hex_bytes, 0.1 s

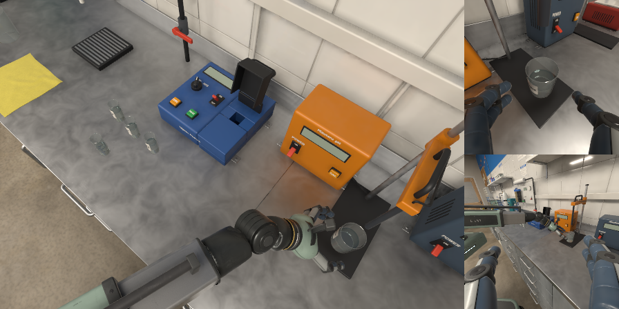R 174 416 -326, -19 19 96, 98 2 19, 126, tips 0 -75 146, 12 74 147, -12 74 147. L 254 649 143, 78 61 8, 11 0 -99, 96, tips 0 57 146, 12 -55 147, -12 -56 147. Camera 721, 4 87 48, 100 -4 0

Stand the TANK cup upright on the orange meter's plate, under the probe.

8008008008008008000008008008008008008008008008007D67FA76C8008008003C8800800800800800800800800800
